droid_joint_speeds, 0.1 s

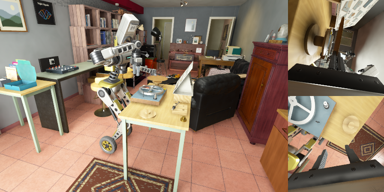R joints 121 70 -94 125 -67 104 8, 320 -270 297, 0 -1 -100, 76 -65 1, 57. L joints 137 135 -142 77 -32 96 -19, 234 442 104, 52 -85 0, 0 0 100, 1. Torso joints 292. Base. Camera 837 -1321 581, -36 85 -37, 92 40 2

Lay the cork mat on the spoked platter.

[0.00, 0.01, 0.00, 0.01, 0.00, 0.00, 0.00, 0.48, -0.09, -0.27, 0.07, 0.54, 0.12, -0.02, 0.33, 1.00, 0.000, 0.000, 0.000, 0.00]
